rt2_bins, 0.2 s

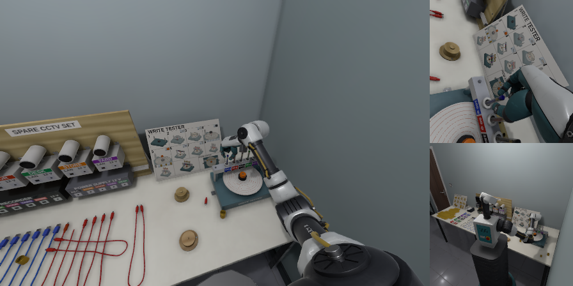R 542 -352 205, 7 0 -100, 81 58 6, 7, tips 15 31 124, 15 63 125, 6 44 71, -10 40 62, -21 40 57. Base. Camera 71 -44 736, 70 -35 -62, -45 -89 0

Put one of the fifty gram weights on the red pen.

0 128 128 140 128 128 128 211 128 123 128 128 134 128 128 128 129 128 129 129 128 128 129 128 128 128
